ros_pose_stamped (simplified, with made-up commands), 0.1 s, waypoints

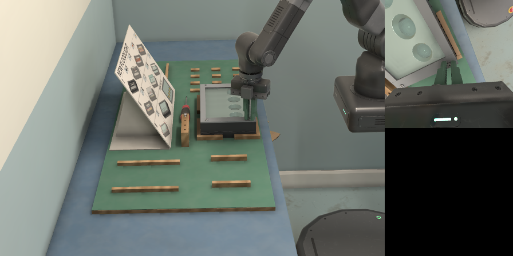R 477 122 86, 0 0 -100, -93 38 0, 8. Base. Camera 618 1711 932, 2 -87 -49, -100 -1 -3
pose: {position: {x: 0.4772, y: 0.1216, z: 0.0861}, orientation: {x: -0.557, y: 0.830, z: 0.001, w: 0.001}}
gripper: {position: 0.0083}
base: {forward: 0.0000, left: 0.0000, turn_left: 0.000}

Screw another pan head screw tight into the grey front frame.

pose: {position: {x: 0.4770, y: 0.1212, z: 0.0859}, orientation: {x: -0.512, y: 0.859, z: 0.001, w: 0.000}}
gripper: {position: 0.0000}
base: {forward: -0.0001, left: -0.0001, turn_left: 0.000}
